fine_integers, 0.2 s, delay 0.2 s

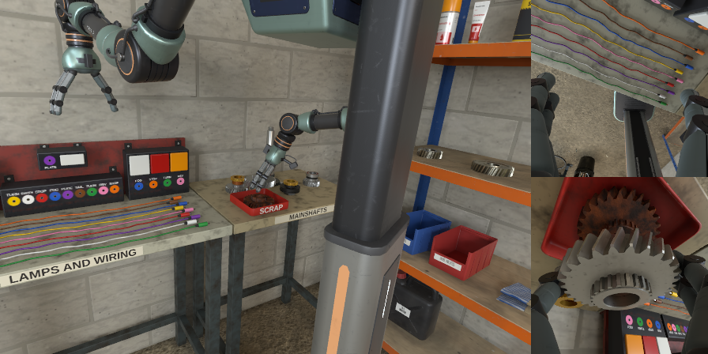R 367 -278 87, 36 18 -92, -35 93 4, 100, tips 0 -60 146, 12 56 147, -12 58 147. L 607 185 340, 0 0 -100, 0 -100 0, 126, tips 0 75 145, 12 -74 147, -12 -74 147. Base. Camera -284 598 449, 56 -77 -30, -80 -60 6
36656,-27829,8705,-4815,26974,1570,10022,0,-6016,14580,1152,5615,14696,-1151,5816,14695,60740,18545,33951,-31404,-8,41,12610,0,7514,14544,1151,-7408,14653,-1151,-7408,14653,0,0,0

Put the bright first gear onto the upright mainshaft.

37978,-30140,13316,-2702,27091,1155,8563,0,-3091,14542,1151,3385,14706,-1152,3475,14718,60679,18610,33969,-31417,-8,32,12610,0,7516,14543,1152,-7410,14652,-1151,-7410,14652,-1,4,3
